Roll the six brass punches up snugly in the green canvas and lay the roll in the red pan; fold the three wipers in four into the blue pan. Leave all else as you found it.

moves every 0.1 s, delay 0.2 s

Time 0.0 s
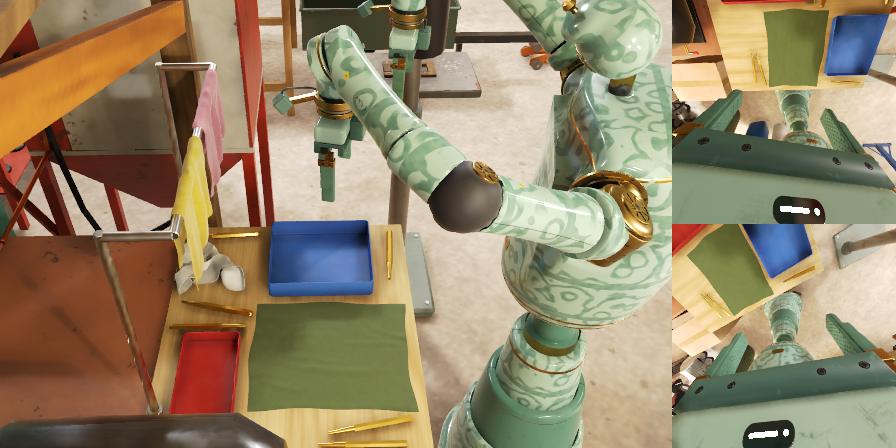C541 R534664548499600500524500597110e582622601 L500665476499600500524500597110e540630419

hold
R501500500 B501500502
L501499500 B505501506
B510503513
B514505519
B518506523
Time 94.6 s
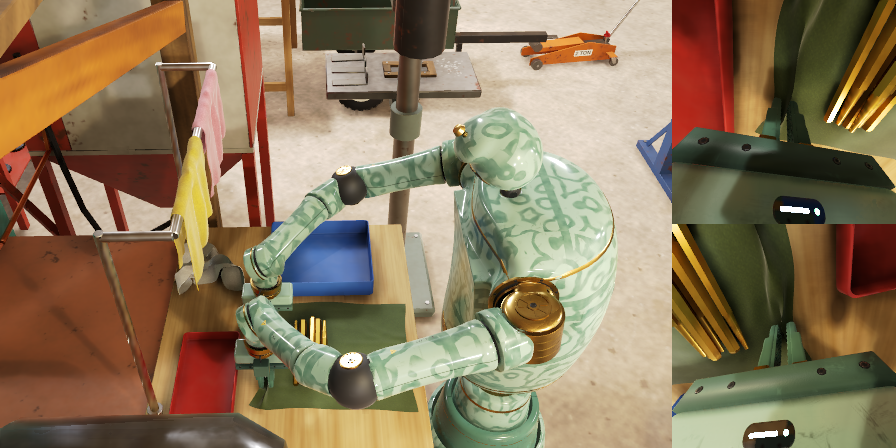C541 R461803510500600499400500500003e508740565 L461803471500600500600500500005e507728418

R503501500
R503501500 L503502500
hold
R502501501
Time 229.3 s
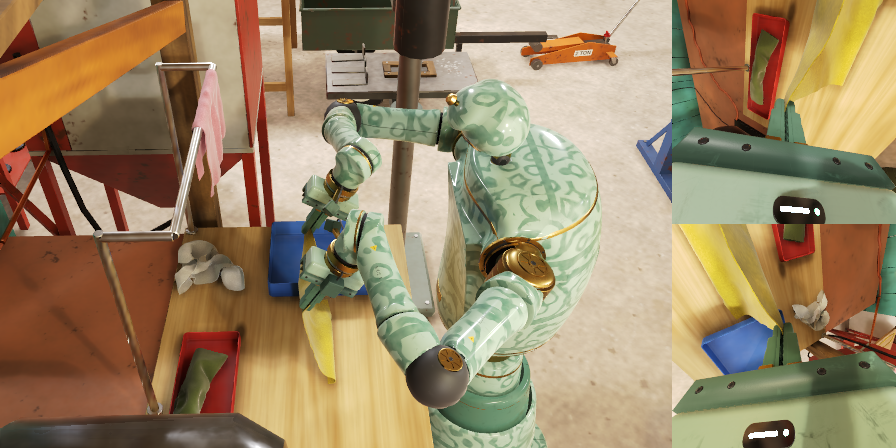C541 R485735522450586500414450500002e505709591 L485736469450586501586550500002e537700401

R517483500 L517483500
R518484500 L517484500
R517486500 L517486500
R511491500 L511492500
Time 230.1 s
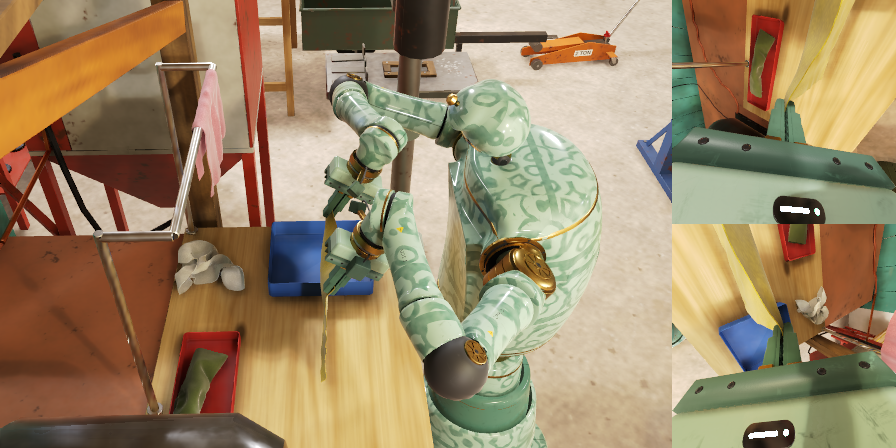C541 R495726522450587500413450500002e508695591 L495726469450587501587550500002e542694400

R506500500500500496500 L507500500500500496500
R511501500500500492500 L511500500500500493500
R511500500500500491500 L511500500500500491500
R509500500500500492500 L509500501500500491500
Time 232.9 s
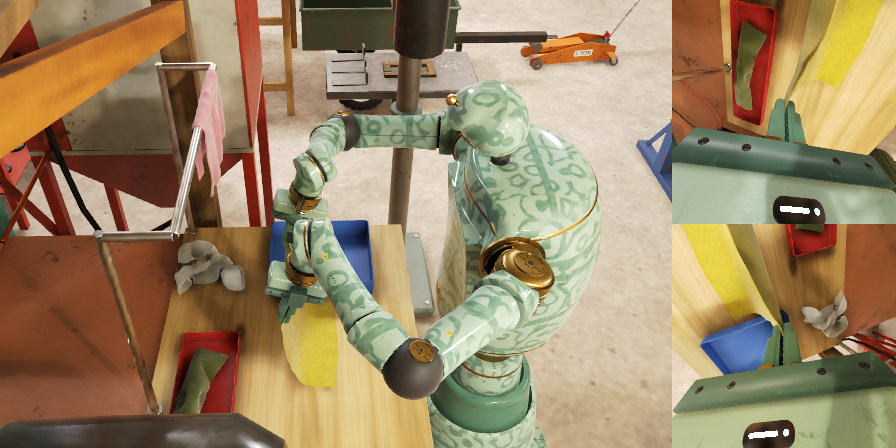C541 R470748522469595501405469500002e505721588 L470749469468595500595532500002e527706409

R479518500500500502500 L479518500500500502500
R480518499500500503500 L480518500500500502500
R482518500 L482518500500500502500
R484517500500500502500 L483517500500500502500
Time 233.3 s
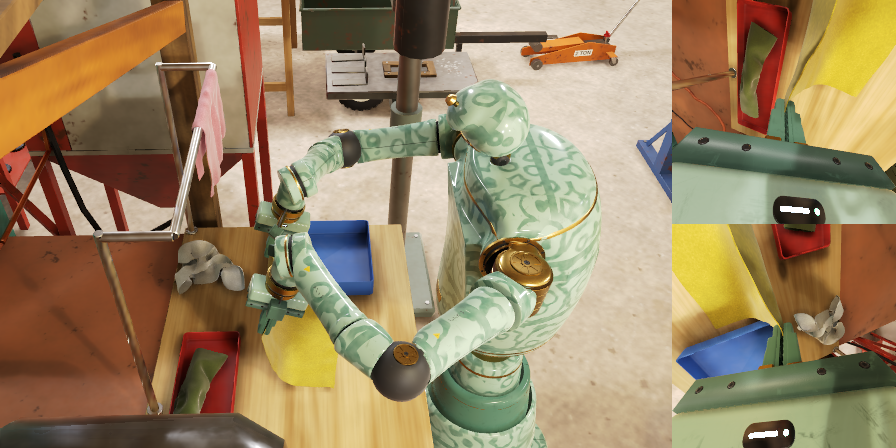C541 R460757522466594500406466500002e506730585 L460757469466594500594534499002e523712412

R486517500500500502500 L486516500500500502500
R489516500500500502500 L489516500501500502500
R492514499500500502500e504514496 L492515500501500502500
R496513499500500502500e505516496 L496513500500500502500
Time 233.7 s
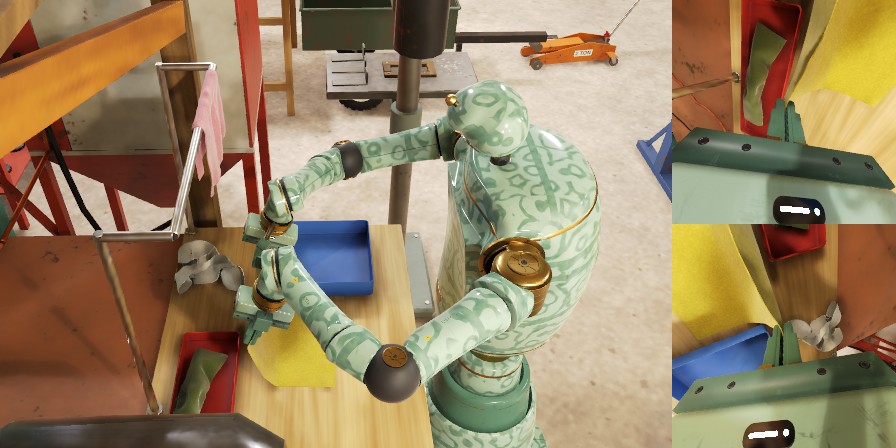C541 R454765522464593501407464500002e507736583 L454765469464593500593536500002e521717414

R501511500500500503500e505515500 L501511500500500503500
R505510500499500503500 L505510501500500503500
R509509500500500503500 L509509500500500503500
R511509500500500503500 L511509500500500503500
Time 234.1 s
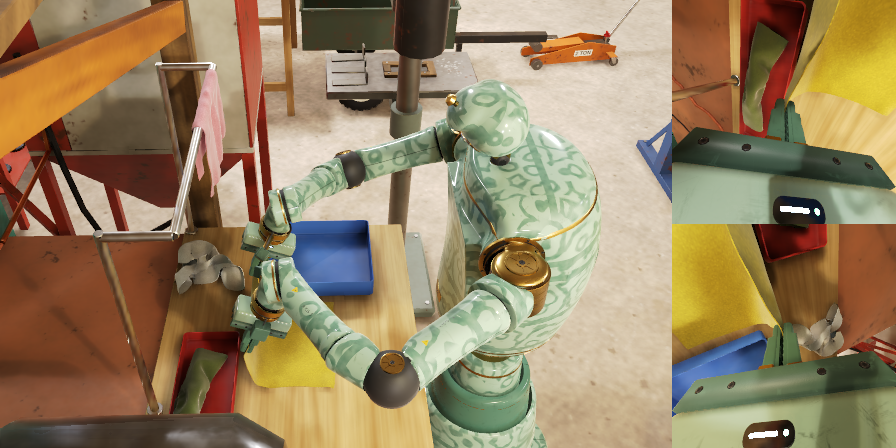C541 R453770522461592500408461501002e509742582 L453771469461592500592539500002e522721413

R513509500500500503500 L513509500500500503500
R514510501500500503500 L514510500500500503500
R514511500500500505500 L515511501500500505500
R515512500500500506500 L515512500500500506500
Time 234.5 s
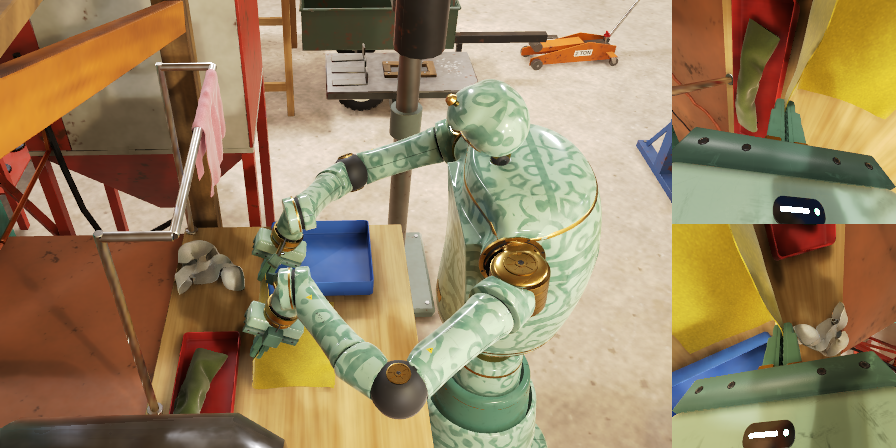C541 R459775522456590500410456501002e511747586 L458775469456590500590544500002e525723410

R516513500500500506500 L516514500500500507500
R517514500500500506500 L516514500500500507500
R517514501500500507500 L517514501499500507500
R517514500500500507500 L518515501499500506500
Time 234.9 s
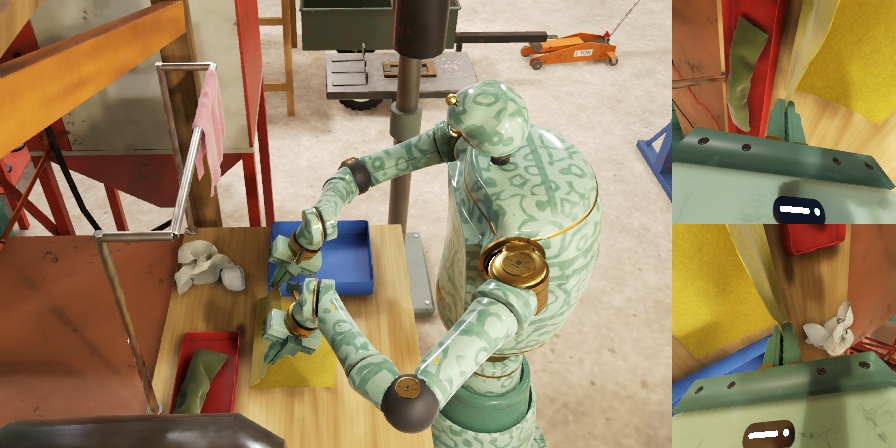C541 R465781522448585500415448501002e514753589 L465781469447585500585553500002e530727406

R516513500500500507500 L516513500500500506500
R515513500500500507500 L515513500500500507500
R514512500500500505500 L515512500500500505500
R513512501500500503500 L514511500500500504500
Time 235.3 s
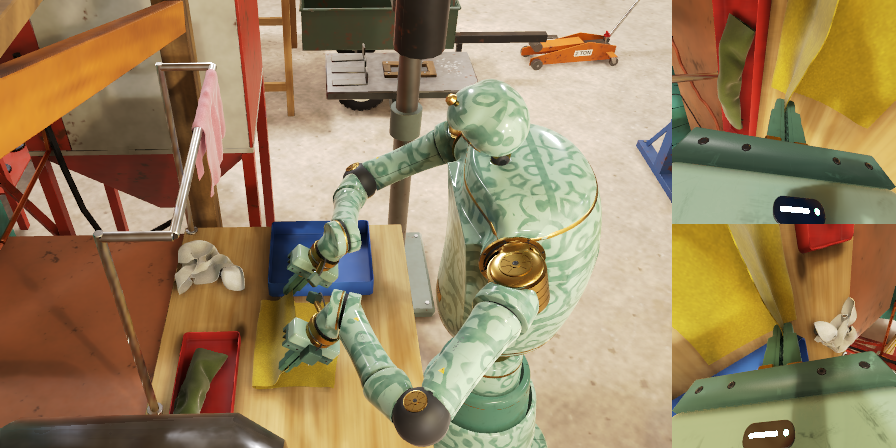C541 R473788522438579500421438501002e517759592 L473788469438579500579562500002e534732403

R512511501500500503500 L512510500500500503500
R512510500500500503500 L512510501500500503500
R511509500500500503500 L511510500500500503500
R510508500501500503500 L509508500500500503500
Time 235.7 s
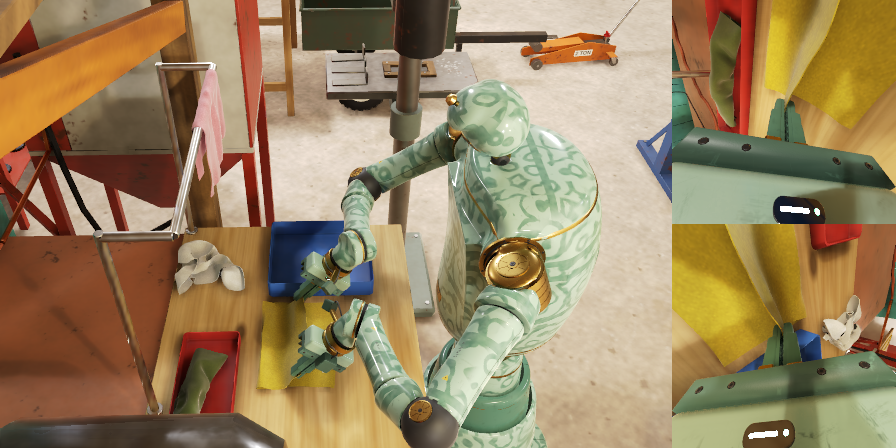C541 R478793522435576500424435501002e520763593 L478793469435576500576565500002e537736402

R506505500 L506505500
hold
hold
hold
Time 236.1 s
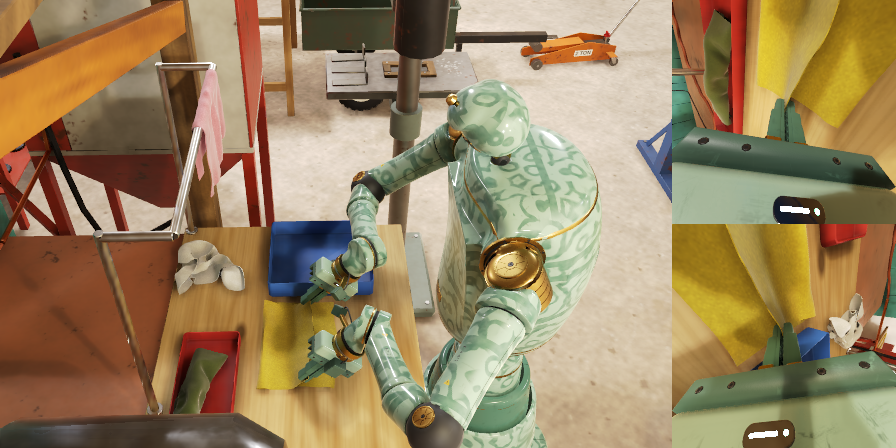C541 R480795522433574501426433500002e522765593 L480795469433574500574567500002e539738401

R505501501 L504501501
R509503502500500499500 L508503502500500499500
R510504502500500498500 L510504502500500498500
R509504502500500497500 L510504502500500497500
R509503501 L509504501500500497500
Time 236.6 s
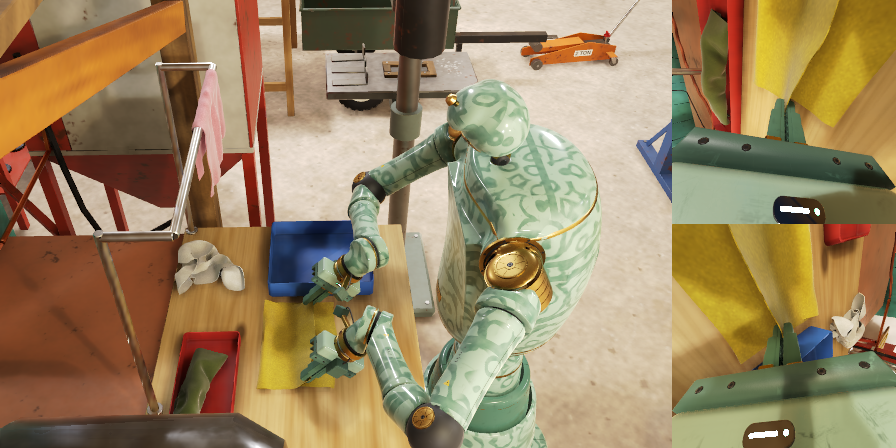C541 R483796522434575501425434500002e523767594 L482796469434575500575566500002e539739401

R509503501500500498500 L509503502500500498500
R508503501500500498500 L509503502500500498500
R508503502500500498500 L508503502
R508502502500500498500 L507502501500500499500
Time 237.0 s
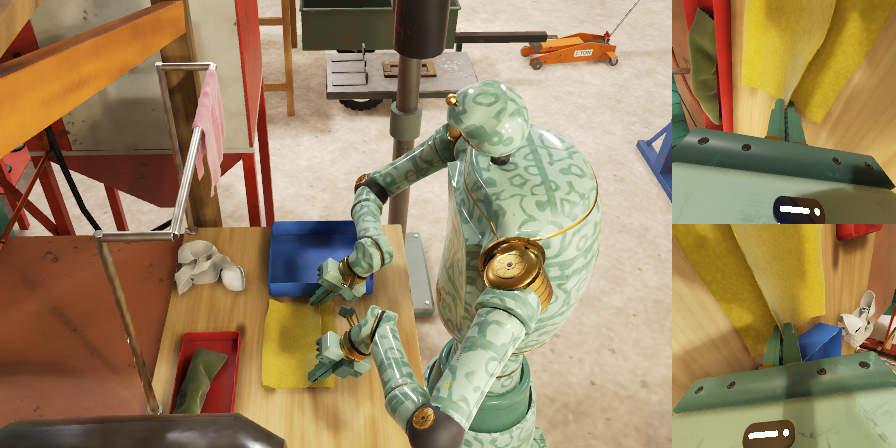C541 R487798523437578500422437500002e525768594 L487798470437578500578563500002e539740401

R507502501 L507502501500500498500e499497500
R507502501500500499500 L507502501500500498500
R507502501500500498500 L507502502500500498500
R507502501500500498500 L507502501
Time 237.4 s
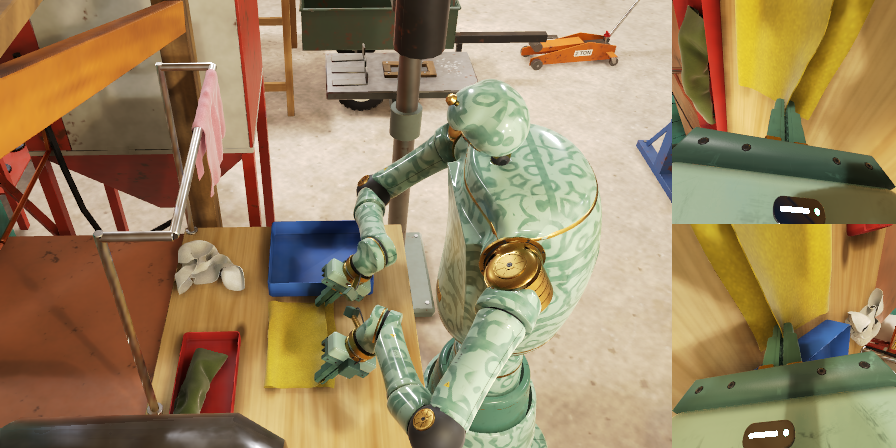C541 R490799523439579500421439500002e526769594 L490799470439579500579561500002e539739401

R506502501500500498500 L506501501500500499500
hold
hold
L500500500
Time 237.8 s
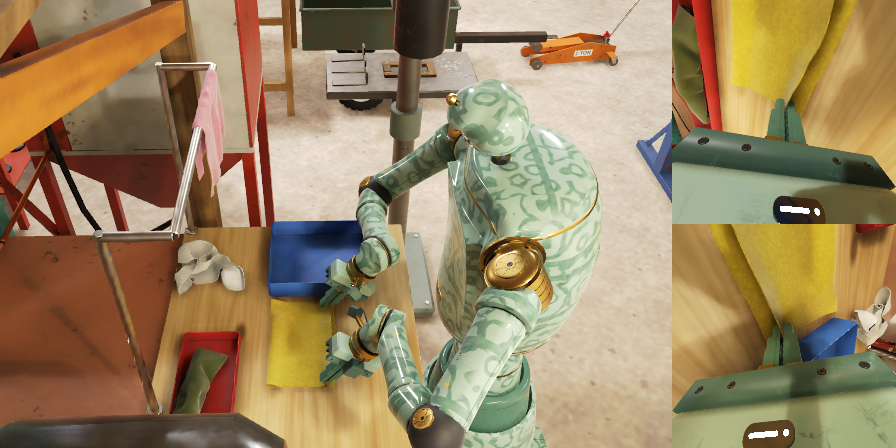C541 R492800524441581500419441500002e527770595 L492800471441581500581559500002e540740401

hold
R501499500500500500510 L501500500500500500510
R501499500500500500506 L501499500500500500506
hold
R501500500500500500505 L500499500500500500503
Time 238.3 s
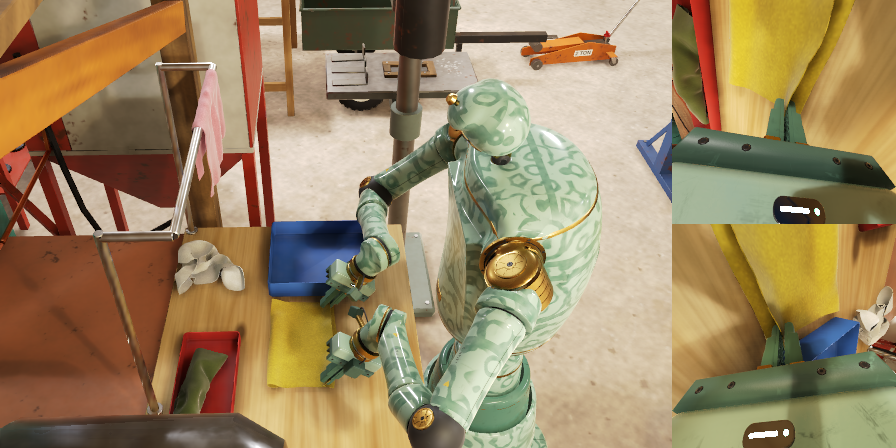C541 R492800524441581500419441500012e527770595 L492800471441581500581559500012e540740401

L501500500
hold
R501499500 L501499500
R503497501 L503497500
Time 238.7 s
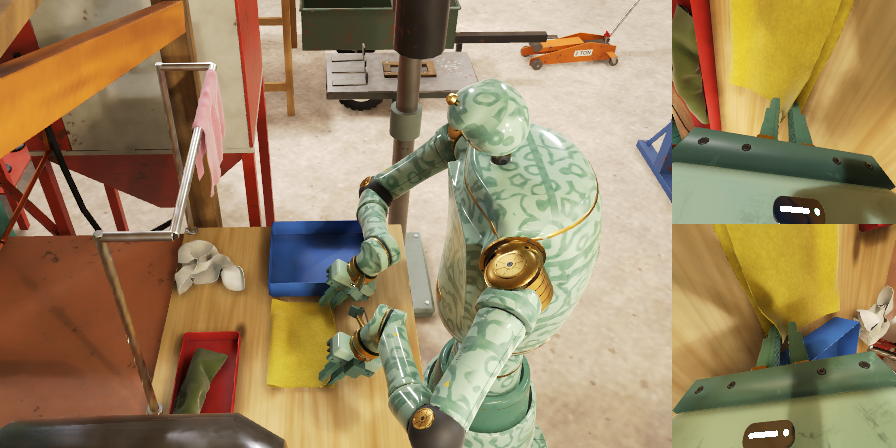C541 R492800524442581500419442500013e527771594 L493800471441581500581559500013e540740401

R505496501 L505496500
R507494500 L507494501
R508492500 L508492501
R508491500500500499500e500502497 L508491500500500498500
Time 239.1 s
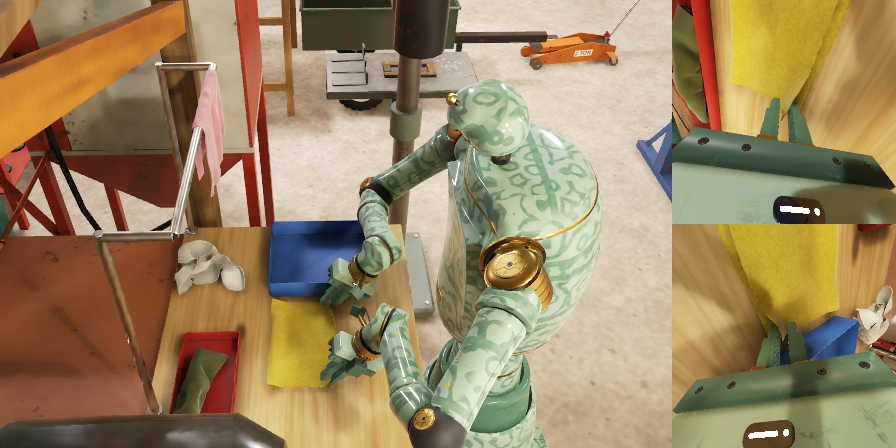C541 R494799524442581500419442500013e528771594 L494799471441581500581559500013e540739401

R509491500500500498503 L509492500500500497503
R507491500500500497500 L508491500500500497500
R506490500500501496505 L506489500500500496506
R504487500500500493500e491491495 L503487500500500493500
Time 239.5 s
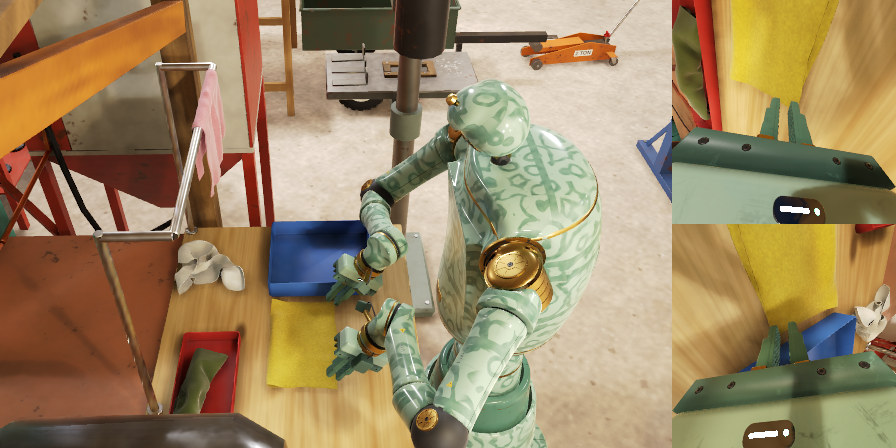C541 R498795524443582500418443500016e528773593 L498795471443582501582557500016e541737400

R501486499500500489504e479477498 L501486501500500489504
R497484499501500487500e473468499 L497484502500500487500
R496483499501500488500e474466500 L496483502500500488500
R497488499500500493500e484477501 L498488501500500493500
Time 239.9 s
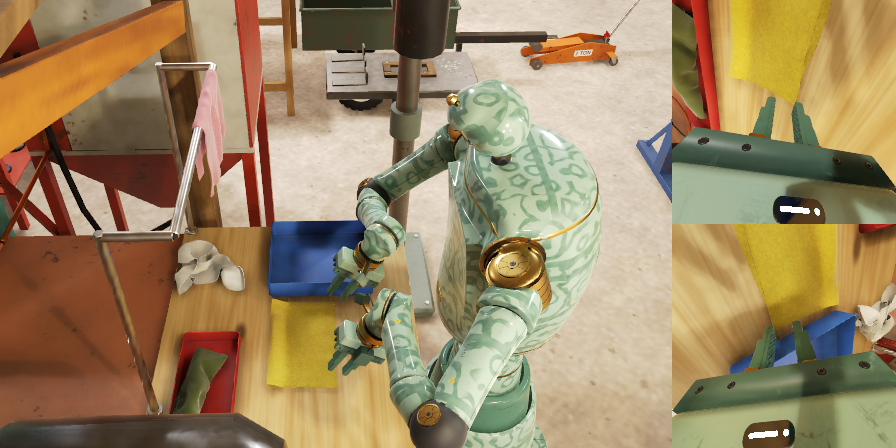C541 R499789524454589500411454500025e521764591 L499789471454589500589546500024e538731400

Re495492501
hold
hold
R503499498499507498503e492487497 L489498503499506498503
